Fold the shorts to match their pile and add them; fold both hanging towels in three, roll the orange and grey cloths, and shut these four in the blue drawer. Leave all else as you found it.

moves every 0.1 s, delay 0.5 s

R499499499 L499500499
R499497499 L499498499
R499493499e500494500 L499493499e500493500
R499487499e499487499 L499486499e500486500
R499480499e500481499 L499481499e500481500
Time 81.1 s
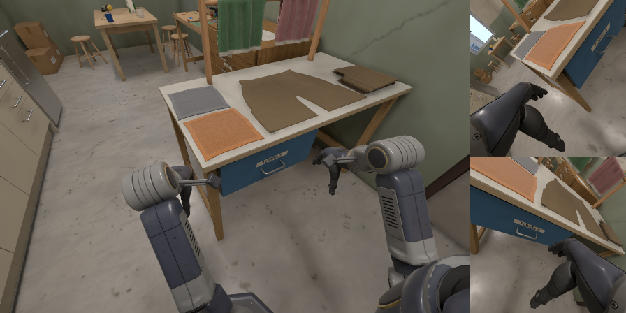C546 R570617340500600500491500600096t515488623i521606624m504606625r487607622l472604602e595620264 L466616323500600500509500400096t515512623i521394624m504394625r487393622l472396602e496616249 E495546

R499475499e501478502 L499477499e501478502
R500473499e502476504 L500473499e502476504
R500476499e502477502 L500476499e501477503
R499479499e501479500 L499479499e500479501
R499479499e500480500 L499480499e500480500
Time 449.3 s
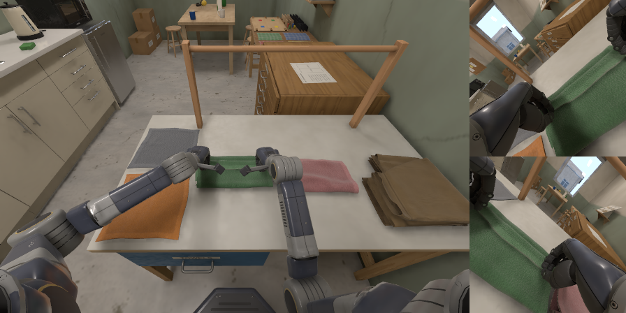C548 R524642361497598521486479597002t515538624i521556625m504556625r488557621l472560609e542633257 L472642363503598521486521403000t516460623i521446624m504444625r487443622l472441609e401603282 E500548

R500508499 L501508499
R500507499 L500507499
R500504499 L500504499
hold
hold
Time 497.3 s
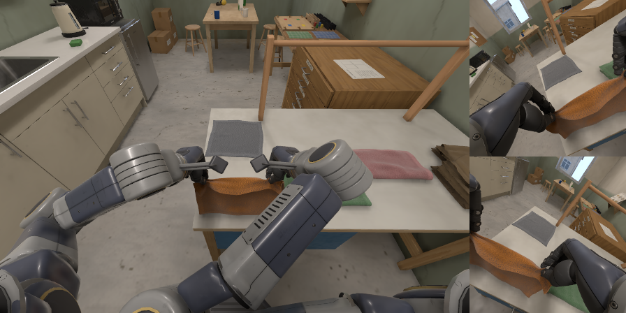C548 R524605325485599507499493600000t515540624i522553627m502550625r487547622l472549609e480578247 L479604324516599508500508400000t516463624i521448626m507449625r487453622l472451610e404596292 E500548

R501520521 L500519520503500500500e503516489
R501520521503500500500 L501520521503500500500i497528486e502512491
R501520521503501500500 L501520522503500500500
R501520521503501500500 L501520521503500500500
R501519521503500500500 L500519521
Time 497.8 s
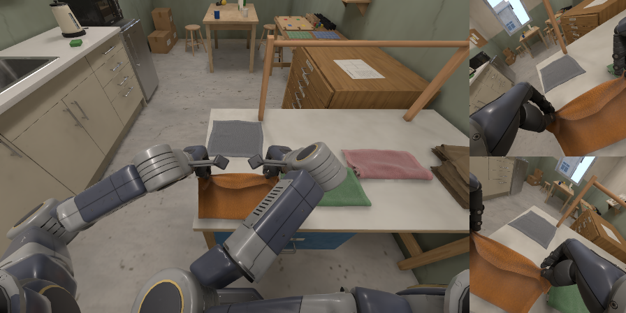C548 R525615336485598510499490599000t515540624i522553627m502550625r487547622l472549609e482583253 L479615336516598511500511401000t516463624i521448626m507449625r487453622l472451610e402601286 E500548

R501518520503500500500 L500518521503500500500
R502518520504500500500 L501518520504500500500
R502517519505500500500e507510507 L501517519505500500500e502504497
R501516518505500500500 L501516518505500500500e502503498
R501515518505500500500 L500515518505499500500e504504499
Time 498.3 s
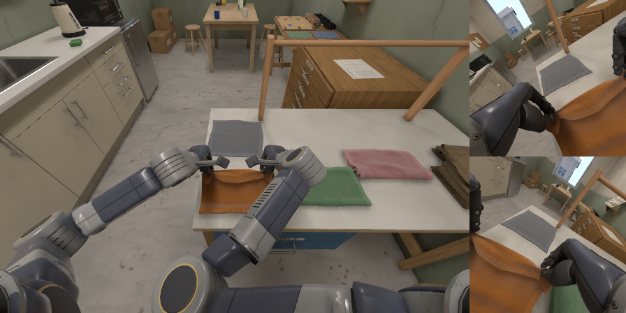C548 R524625347485598514500486599000t515540624i522554627m502550625r487547622l472549609e485590257 L479625347516598514500514401000t516463624i521449626m507449625r487453622l472451610e403606282 E500548

R501514517505500500500 L501513517505499500500
R501512515504500500500 L501512515504500500500
R501511513504500500500 L501511513504500500500
R501509512504500500500 L501509511504500500500
R501505506 L500505506
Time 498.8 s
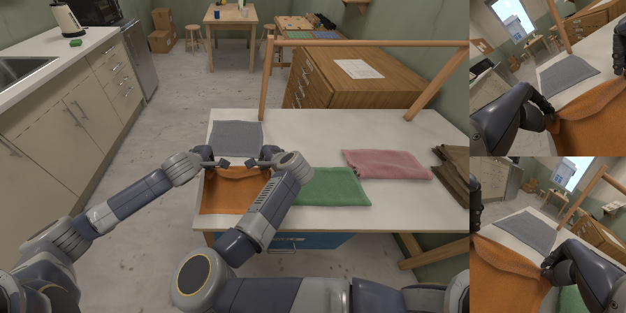C548 R525634358485597521500478598000t515540624i522554627m502550625r487547622l472549609e489596261 L479634358516596522500522402000t516463624i521448626m507449625r487453622l472451610e405608281 E500548

R501501501
hold
hold
L501499499
hold
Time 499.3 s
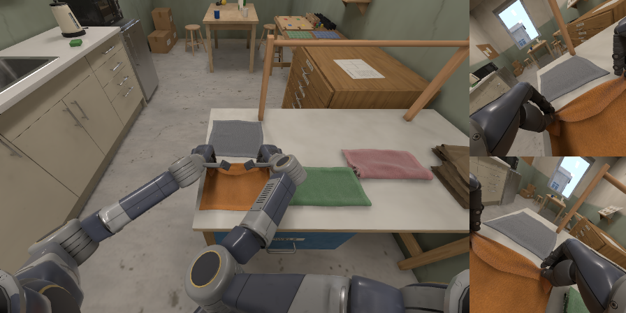C548 R525640365485595527499473596000t515540624i522554627m502550625r487547622l472549609e493600263 L479640365516595528500528404000t516463624i521448626m507449625r487453622l472451610e407611280 E500548

R501500498503500500500 L500500498503500500500
R501500497506500500500 L500500497506500500500
R501499495508501500500 L501499495508500500500
R502499494510501500500 L501499495510500500500
R501500494511500500500i496470485 L500500494511500500500
R501501494512500501500e513521477 L500501494511500500500e502513479
R501501493512500501500m504487493 L500501494511500500500t505457475
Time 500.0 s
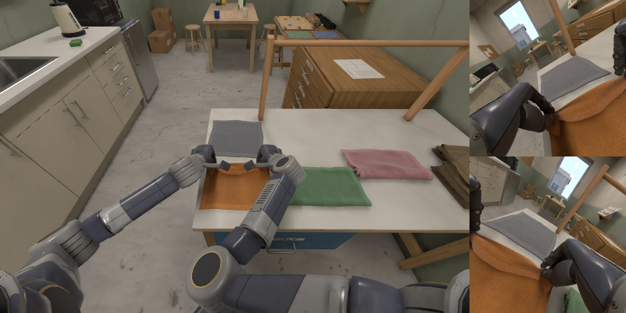C548 R525640365485594530499470595000t515540624i522554627m502550625r487547622l472549609e493603260 L479640365516594530500531405000t516463624i521448626m507449625r487453622l472451610e407612278 E500548

R501501493512500500500 L501501493512500500500
R501502493512500500500 L501501493512500500500
R502502492512500500500 L500501493512500501500
R501502492511500500500 L500502493511500501500
R501502493510500500500 L500502493510500500500
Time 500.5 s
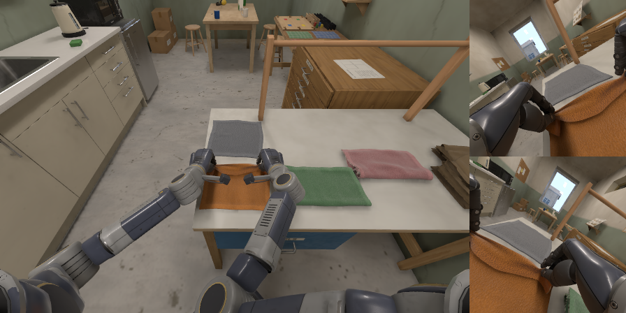C548 R525640364484586548500452588000t515540624i522554627m502550625r487547622l472549609e499613248 L479640364516587547500548412000t516463624i521448626m507449626r487453622l472451610e409620267 E500548

R500503494509500500500 L500502494509500500500
R501502495507500500500e529512486 L500502494508500500500
R501501497504500500500
hold
hold
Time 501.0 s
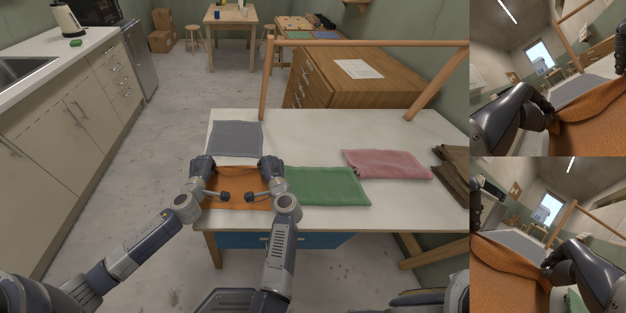C548 R525640361485574565500434575000t515540624i522554627m502549625r487547622l472549609e516626233 L479641361516575565500565424000t516462624i521447626m507448626r487453622l472451610e415628251 E500548

hold
hold
hold
hold
R501499499 L500499499
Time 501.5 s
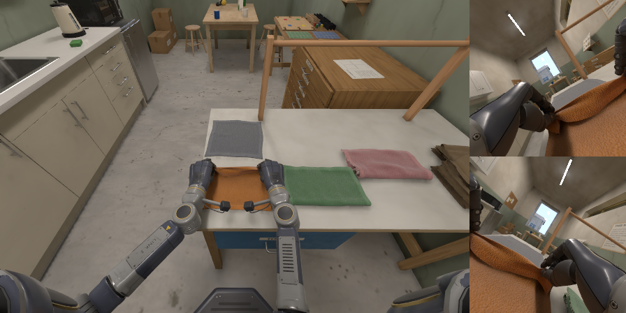C548 R525641360485569571500428569000t515540624i522554627m502549626r487547622l472549609e525629229 L479641360516569571500572430000t516462624i521447626m507448626r487453622l472451610e417629247 E500548

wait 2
R501501497e498499498 L500500497
R501503496501501500500e497498497 L500502496501500500500
R500504495e493496497 L499504495502500500500
R500505494501500500500e489495497 L500505494
R500505494e488494498 L500505494
R501505494501500500500e489494498 L500505494501500500500
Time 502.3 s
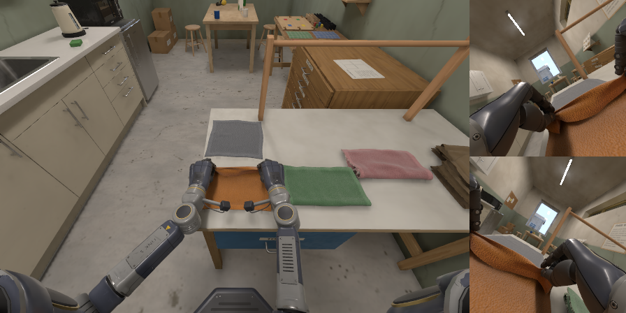C548 R525641359485569571500428570000t515540624i522554627m502549626r487547622l472549609e524629229 L479641359516569571500572430000t516462624i521447626m507448626r487453622l472451610e417629246 E500548

R501505493e490494497 L500505493
R501506493e491495497 L500505493
R500505493e492495498 L500505493
R501505493e492495498 L500505494499500501500
R501505494499500500500e491495499 L500505494
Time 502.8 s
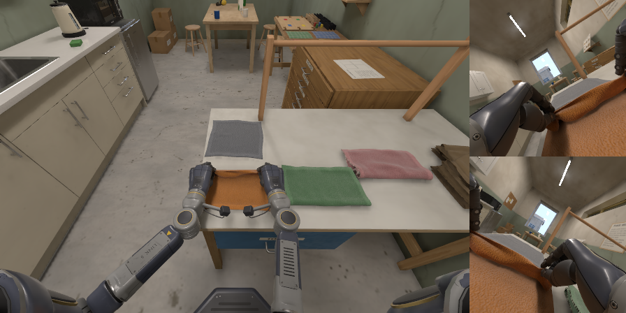C548 R525644357485567572501427568000t515540624i522554627m502549626r487547622l472549609e519626227 L479644357516567572500573432000t516462624i521447626m507448626r487453622l472451610e417629244 E500548

R501505495e491494501 L500504494499500500500
R501504495499500500500e491494501 L500504495
R500503495e492495501 L500503496
R501501497e495497501 L500502497
hold
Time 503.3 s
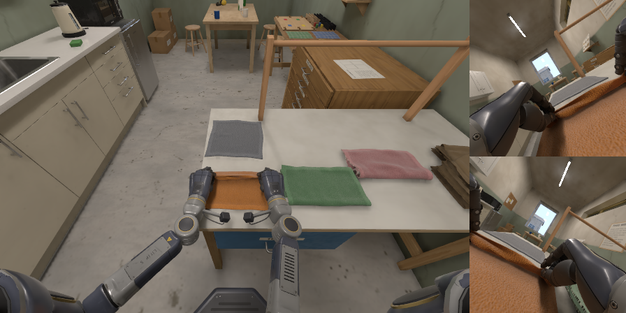C548 R525647354485568572501427569000t515540624i522554627m502550626r487547622l472549609e514623226 L478647354516568572499573431000t516462624i521447626m507448626r487453622l472451610e414628243 E500548

hold
hold
R500499500494500500500t506544474e489495508 L500500501493499500500t505459477i497528486
R500499502487499500500t504531484i498481492m503494496r499506501l499506501 L500499502486499500500t503471486i498518492m498507495r499494501l499494501
R501500502484500500500t501504497i499502498m502510500r500514501l498515502 L500499502484500500500t500496497i500496499m498491499r499482502l498484501
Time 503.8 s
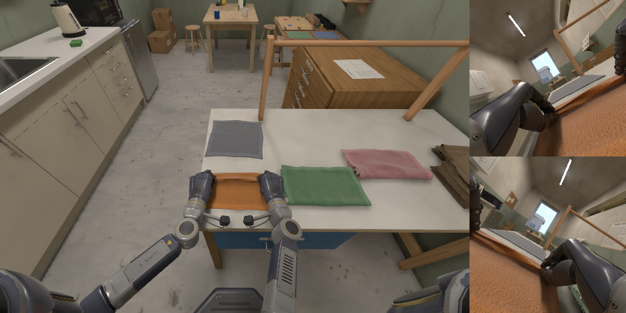C548 R525649352485568571500428569000t515540624i522554627m502550626r487547622l472549609e511621226 L478649352516568571500572431000t516462624i521447626m507448626r487453622l472451610e413628243 E500548

R501500500483500500500t500483500i500516499m501518500r499523500l500521501 L500499501483500500500t499516500i500483499m498484499r499474501l500476500
R501499499483500500500t500479500i503518499m501522500r500518500l501518500 L500499499483500501500t499519500i499481498r500482499l501482499
R501499499483500499500t499477500i503518498m501517499r501509499 L501499498483501501500t498521501i499481498m499485500r501490498
R501499499484500499500t500489500i501508499m501508499r501506499l501506499 L502499498484501500500t499509500i499492499m500492500r501497499l501495499
R501499498485500500500t499492500i500501500m500501500 L502499498485500500500t499506501i500499501
R501499497486500500500 L502498497487500500500
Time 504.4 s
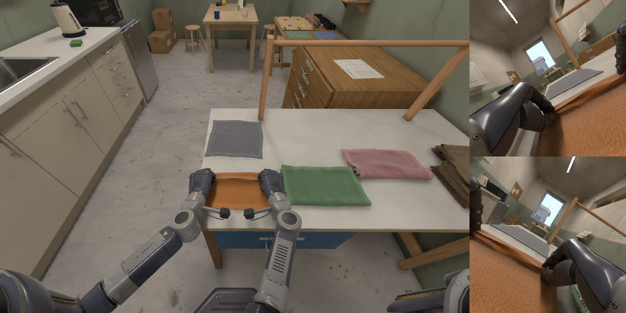C548 R524649352484580558500442581001t516540624i518557627m503555625r487555623l471559610e498612237 L478649353516580557500558418002t516461623i522444626m505444625r486443623l471442611e413627248 E500548

R501499497488499500500t499496501 L502498497488500500500i500499501
R501499497489499500500t500498501i500499500 L501499497489500500500t500494500i500500499m500501500r500503500l500504500
R500498497490500500500t500502501 L501499497491500500500t501488498i500502499m500502500
R500498497492500500500t500502500e496482514 L501498497493500500500t500499500i500502500m500501500r500500499l500499500
R501498497495500500500t501507499i500497500m500498500r500494500l500494500 L501498497494500500500t500503500r500497500l500497500
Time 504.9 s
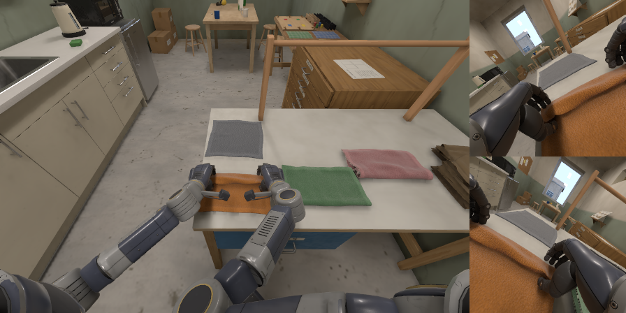C548 R525649351484594529501471596039t515519624i521573625m504573625r488572621l472574609e487596253 L478649351515595529500529404038t515480624i521427626m504427625r487428622l472425609e410623261 E500548

R501499498496500500500t501512498i500493499m500496499 L500498498496500500500r500497500
R501499499497500500500t501512498r500494500 L500499499497500500500
Rt500507499m500497499r500496500l500497500 L501499499
Rt500501500m500498500r500496500l500496500
Rt499497501
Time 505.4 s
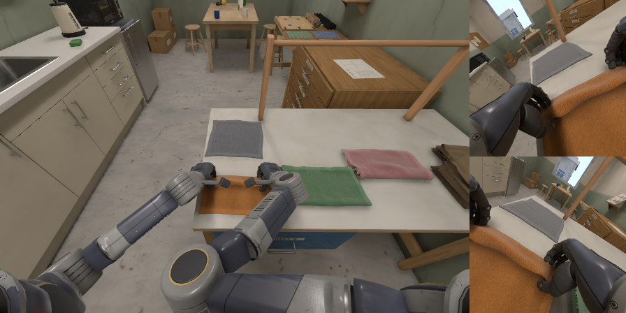C548 R525649349484598513500487599037t515520624i521572625m504572625r488572621l472574609e485587261 L479649349515598513499513401033t515476624i521428625m504428625r487429621l472426609e410620269 E500548

Ri500500501r500498500
Rt500497501m500499501r500498500l500498500
hold
Rm500498500r500498500l500498500
Ri500499500r500498500 L501500499
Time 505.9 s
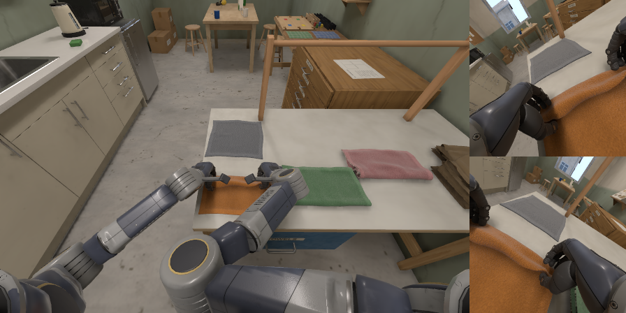C548 R525648349484598510500490599022t516530623i521566624m504568624r488564621l472567609e485586263 L479649349515598510499510400036t515479624i521428625m504428625r487427622l472425609e410619270 E500548

Rm500498500l500498500
R500500499
hold
Rr500499500
Rt500501500
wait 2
Ri500499500m500499500l500499500
hold
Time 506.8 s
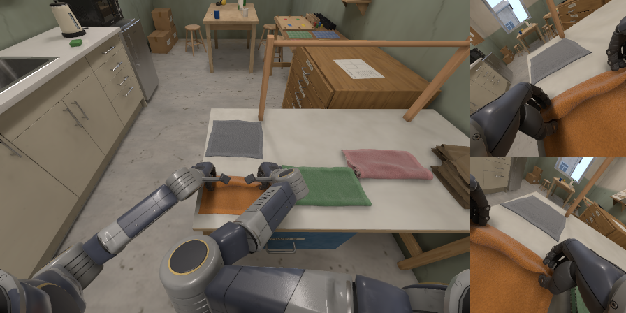C548 R525649349484598510500489599023t516527624i521565625m504565625r488560621l472562609e485586262 L479649349515598510499510401036t515479624i521428625m504428625r487427622l472425609e410619270 E500548

hold
R501499497t499498500i500503500m500503500r500504501l500504500
R501499496t499494500i500508500m500508500r500511501l500511501
R501500495t499491500i500511500m500511500r500514500l500513500
R501500496t500493500l500511500
R500500496r500507499l501508499
R500500496
R501500497r500502500
